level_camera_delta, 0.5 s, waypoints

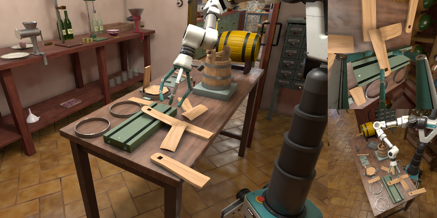R 28 412 884, -32 87 -38, -83 -45 -32, 74, tips 0 -43 199, 37 22 199, -37 22 200. Base. Camera 517, 0 45 89, 100 0 0

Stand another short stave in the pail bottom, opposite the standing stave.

R532512411458521488501t500500500i500500500m499500500
